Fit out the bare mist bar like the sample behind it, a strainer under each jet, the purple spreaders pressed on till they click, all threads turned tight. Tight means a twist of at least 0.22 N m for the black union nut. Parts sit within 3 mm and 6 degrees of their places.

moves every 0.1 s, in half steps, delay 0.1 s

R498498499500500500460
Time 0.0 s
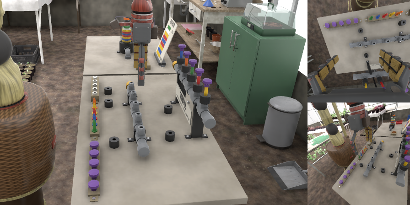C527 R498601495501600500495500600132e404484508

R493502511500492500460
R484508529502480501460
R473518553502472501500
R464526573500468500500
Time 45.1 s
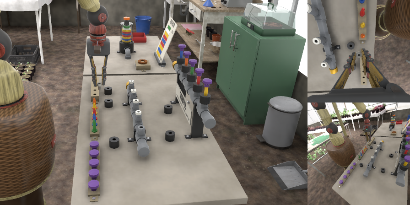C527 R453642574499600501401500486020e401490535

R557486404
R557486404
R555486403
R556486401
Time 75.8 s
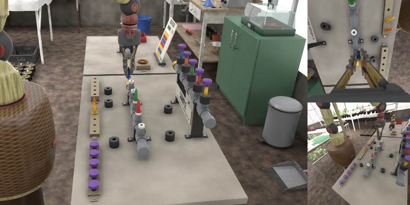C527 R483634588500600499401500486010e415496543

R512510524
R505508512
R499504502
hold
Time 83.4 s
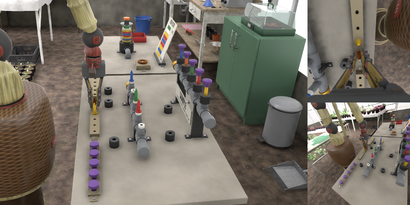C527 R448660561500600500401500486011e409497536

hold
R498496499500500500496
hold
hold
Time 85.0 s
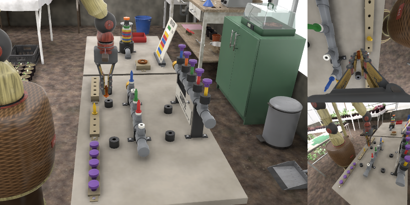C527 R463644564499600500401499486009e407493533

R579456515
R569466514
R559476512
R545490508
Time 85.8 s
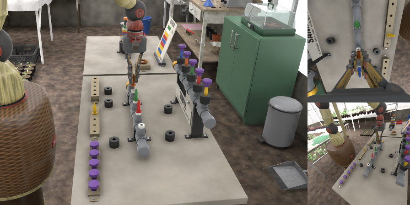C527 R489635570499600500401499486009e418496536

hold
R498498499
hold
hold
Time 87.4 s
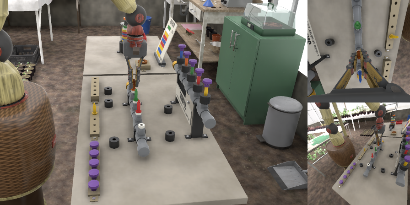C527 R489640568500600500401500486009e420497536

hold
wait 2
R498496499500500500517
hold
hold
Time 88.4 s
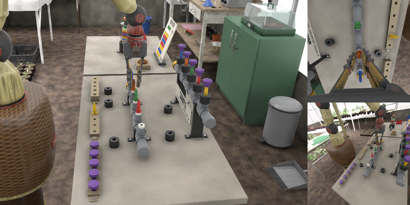C527 R489640569500600500401500486025e420498536

hold
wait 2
R499490498
R499482498
R499472498
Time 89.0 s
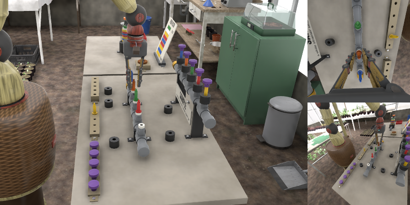C527 R489639569500600500401500486026e420497536

R497464497
R497458497
R497454497
R486454492
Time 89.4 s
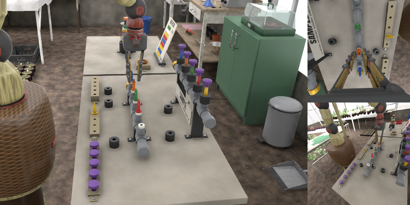C527 R489632568500600500401500486026e417495534

R467462485
R437490471
R415522461
R406544456
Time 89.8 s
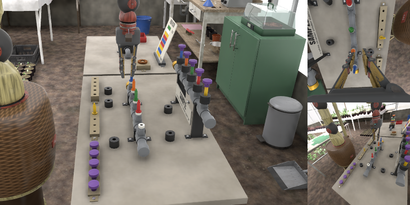C527 R480627564500600500401500486026e408490531

R410550457
R418550459
R425544463
R436536470
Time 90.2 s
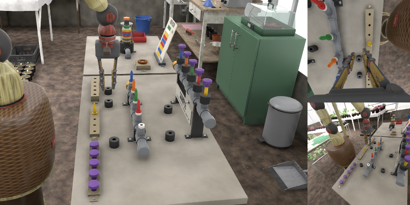C527 R462638555500600500401500486026e401489527

R447532475500500500500
R460526481
R469520483
R482512489
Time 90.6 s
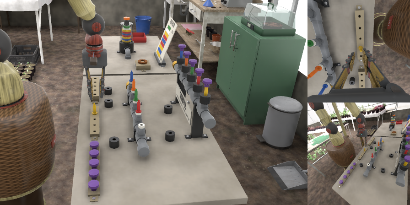C527 R451645551500600500401500486026e398490526

R491506495
hold
hold
R499496498
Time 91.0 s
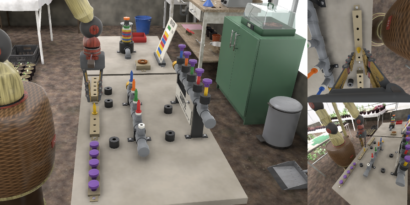C527 R450647550500600500401500486026e398490526

hold
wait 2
R499510498
R499524496
R499536496
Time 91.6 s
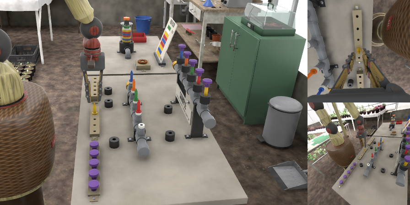C527 R450649550500600500401500486026e399490526

R499542498
R497538497
R497528497500500500481
R499516498
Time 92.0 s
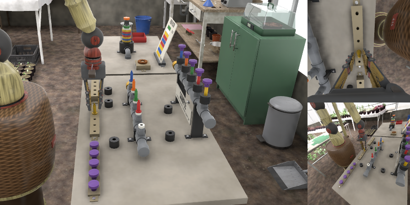C527 R450658550500600500401500486026e406495529

R499508498
R499502498
hold
hold
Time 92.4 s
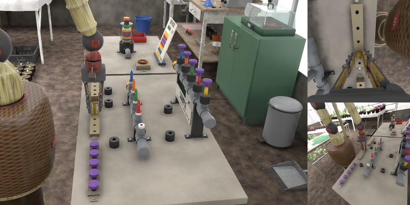C527 R450660550500600500401500486026e409496530

hold
hold
hold
hold
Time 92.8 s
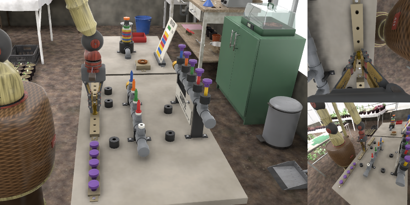C527 R450660550500600500401500486011e409497530

hold
R498492499501500498496
R498488499
R499482498
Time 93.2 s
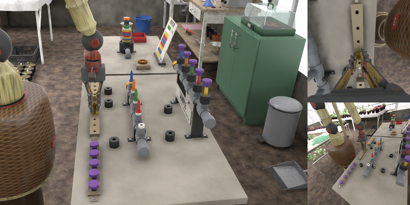C527 R450659550500600500401500486010e408496530

R499476496
R506470491
R515464481
R533462463
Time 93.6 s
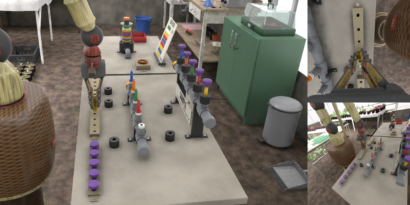C527 R451654549501600500401501485010e405494528

R548462447
R559464435
R564466430
R565468428
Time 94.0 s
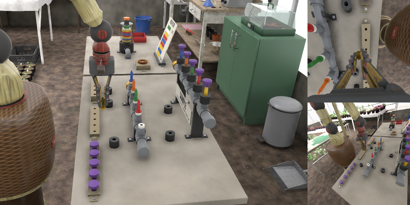C527 R462647537500600501401500486010e404491522

R565468428498500499500
R567468429
R565470428
R567468427
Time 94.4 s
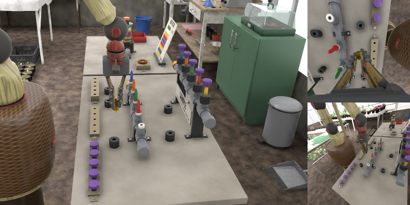C527 R477640522500600501401500486010e408491517

R565470428
R562472432
R556476438
R548484447
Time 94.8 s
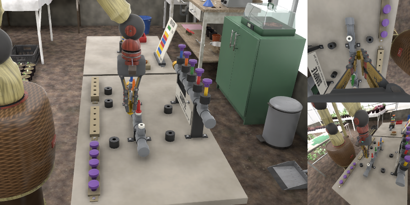C527 R491635508500600500401500486010e414492512

R539492457
R527502468500500500500
R518508478
R509508488
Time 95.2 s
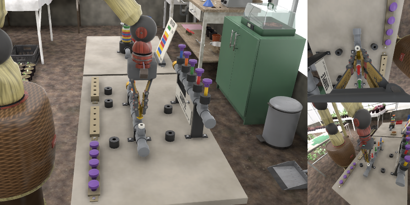C527 R499634499499600501401499486010e420494508

R501506496
hold
hold
hold
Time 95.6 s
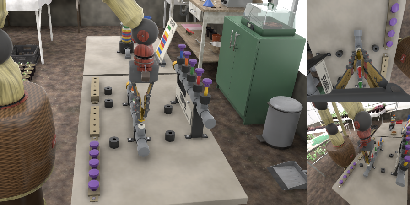C527 R499636498500600500401500486010e422496507

hold
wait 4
R498498501
hold
hold
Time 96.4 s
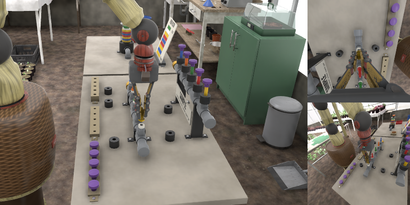C527 R499636499500600500401500486010e422496507

R498496499
R499496498
R500498494
R498502491
R498504491
R498506493
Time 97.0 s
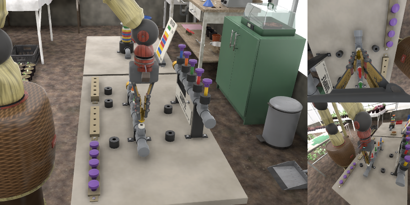C527 R500636498500600500401500486010e423496507

R499506496
R498506499
R498506499
R496506499
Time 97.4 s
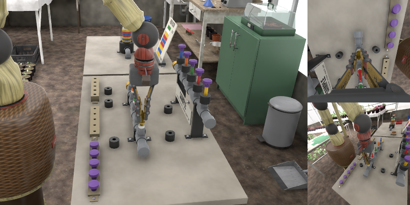C527 R500638497500600500401500486010e424497506

R496504499
R498502499
hold
hold
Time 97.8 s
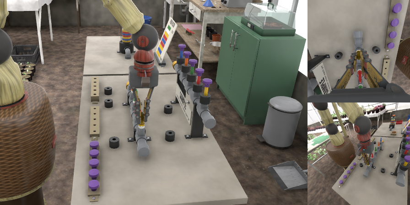C527 R500640497500600500401500486010e425497506

hold
R498496499501500498516
hold
hold
hold
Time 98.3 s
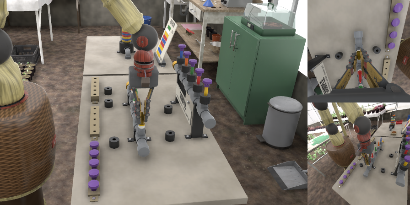C527 R500640497500600500401500486010e424497506

hold
hold
hold
hold
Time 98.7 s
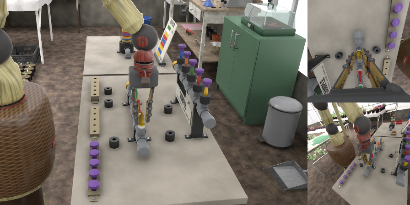C527 R500640497500600500401500486026e424497506

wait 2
R498490499500500500526
R498482499
R498472499
R496466499
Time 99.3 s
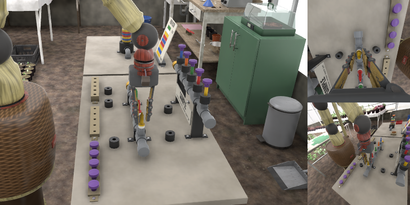C527 R500638497500600500401500486026e423497506

R498458499
R500454500
R507452504500498500500
R520456512500496500500
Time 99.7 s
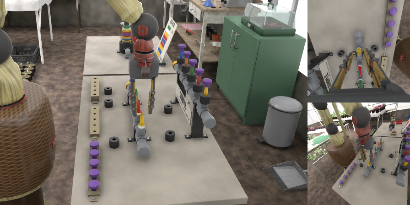C527 R500630497500600500401500486044e419494507

R547474525499496502500
R571498538499496502500
R582522543500496500500
R578538540
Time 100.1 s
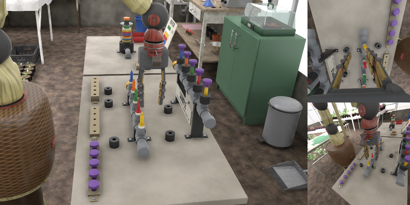C527 R509625502500600500401500483052e424495509

R563554534501496498500
R549566528
R530574518501496498500
R518574509501496498500
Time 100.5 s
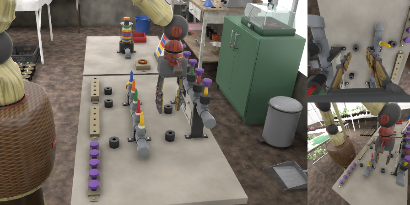C527 R524637510499600500402499480052e439505512

R505566503501496496500
R500556500501496496500
R496542499501496498500
R497530497
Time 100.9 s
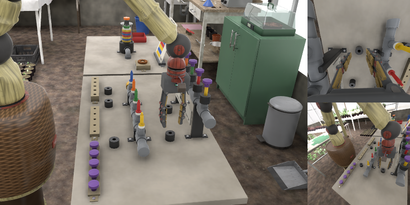C527 R527651512500600500403500477052e447513512

R499516498501498498500
R498508499
hold
R496498499
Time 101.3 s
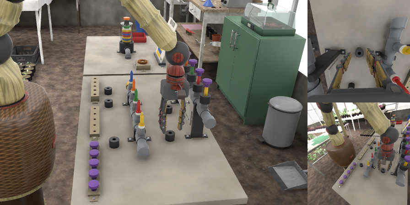C527 R527656511500600500403500476052e449516512

hold
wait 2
R496504499
R496514501
R496522501
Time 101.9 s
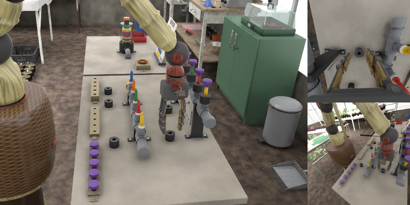C527 R527657511500600500403500476052e449516512

R498526499
R498522499
R496516499500500500476
R496510499
